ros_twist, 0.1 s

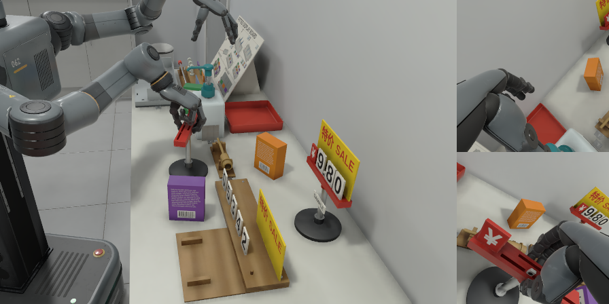R 560 -5 958, 3 1 -100, 100 -3 2, 25, tips 16 25 123, 25 66 124, 6 66 124, -13 42 57. L 598 215 1152, 0 0 -100, -100 -7 0, 96, tips 17 13 122, 29 -106 123, 6 -107 125, -18 -107 121. Camera 764 -964 1483, -8 85 -53, 99 11 4

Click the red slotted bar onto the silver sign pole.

right_twist: {linear: {x: 0.001, y: 0.000, z: 0.063}, angular: {x: 0.00, y: 0.00, z: 0.00}}
right_gripper: {position: 0.010}
right_thumb: {thumb_x: 0.000, thumb_y: 0.000, thumb_z: 0.000}
right_index: {index_x: 0.000, index_y: 0.000, index_z: 0.000}
right_middle: {middle_x: 0.000, middle_y: 0.000, middle_z: 0.000}
right_ring: {ring_x: 0.000, ring_y: 0.000, ring_z: 0.000}
left_twist: {linear: {x: 0.000, y: 0.000, z: 0.000}, angular: {x: 0.00, y: 0.00, z: 0.00}}
left_gripper: {position: 0.096}
left_thumb: {thumb_x: 0.000, thumb_y: 0.000, thumb_z: 0.000}
left_index: {index_x: 0.000, index_y: 0.000, index_z: 0.000}
left_middle: {middle_x: 0.000, middle_y: 0.000, middle_z: 0.000}
left_ring: {ring_x: 0.000, ring_y: 0.000, ring_z: 0.000}
